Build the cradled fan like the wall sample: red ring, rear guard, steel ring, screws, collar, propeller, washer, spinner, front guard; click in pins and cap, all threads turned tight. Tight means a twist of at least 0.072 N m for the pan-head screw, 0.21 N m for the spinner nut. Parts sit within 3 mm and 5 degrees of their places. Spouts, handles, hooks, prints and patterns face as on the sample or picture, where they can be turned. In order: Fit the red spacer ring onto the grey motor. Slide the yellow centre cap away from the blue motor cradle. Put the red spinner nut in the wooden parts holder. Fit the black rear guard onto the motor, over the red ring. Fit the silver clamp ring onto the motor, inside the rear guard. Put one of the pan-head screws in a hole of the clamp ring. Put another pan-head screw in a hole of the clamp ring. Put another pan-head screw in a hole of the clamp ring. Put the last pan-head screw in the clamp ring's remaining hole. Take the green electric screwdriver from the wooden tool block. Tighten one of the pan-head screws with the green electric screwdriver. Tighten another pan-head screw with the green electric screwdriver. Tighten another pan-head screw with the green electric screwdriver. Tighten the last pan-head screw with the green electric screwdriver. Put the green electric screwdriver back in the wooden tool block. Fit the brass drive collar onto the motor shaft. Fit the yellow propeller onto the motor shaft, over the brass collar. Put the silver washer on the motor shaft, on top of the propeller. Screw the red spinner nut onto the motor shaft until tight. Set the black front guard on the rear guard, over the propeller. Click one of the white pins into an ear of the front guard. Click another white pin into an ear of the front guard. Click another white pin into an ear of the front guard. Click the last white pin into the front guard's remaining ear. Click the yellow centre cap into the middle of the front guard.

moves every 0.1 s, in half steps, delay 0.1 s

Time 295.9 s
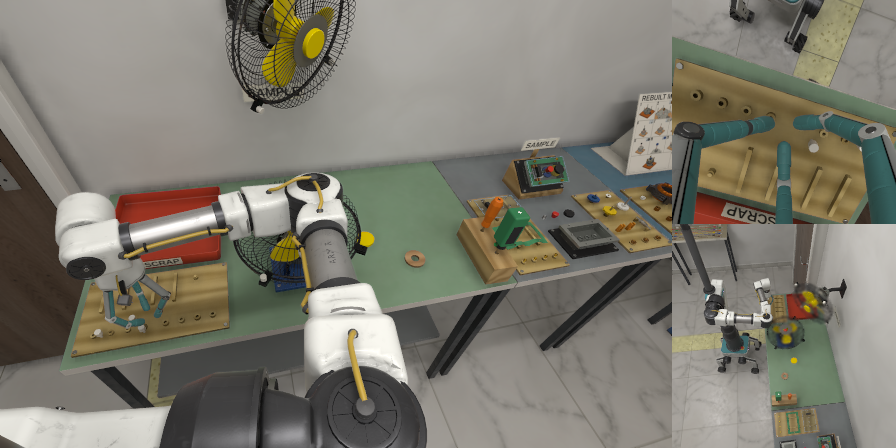C546 R402686346501600500400501498023t500482699i516509699m484509700e492613361

hold
hold
hold
hold
R500520498
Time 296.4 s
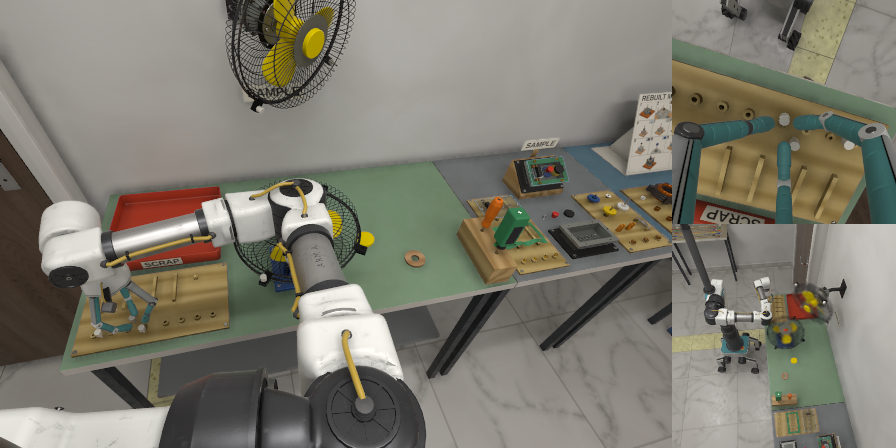C546 R396688345500600500400500499023t500482699i516509699m484509700e487614359

R500540498
R500552498
R498548499
R497532497
hold
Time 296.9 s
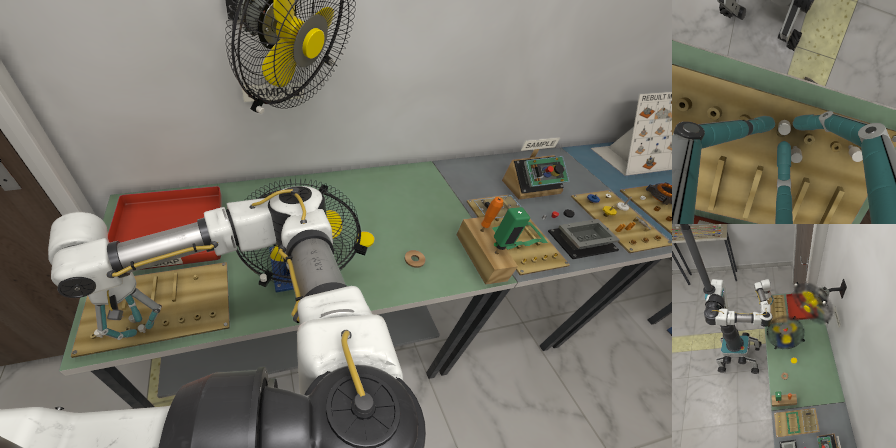C546 R396696345500600500400500499023t500482699i516509699m484509700e487618359

hold
hold
R500500498
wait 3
Rt500504500i496498500m504497500
hold
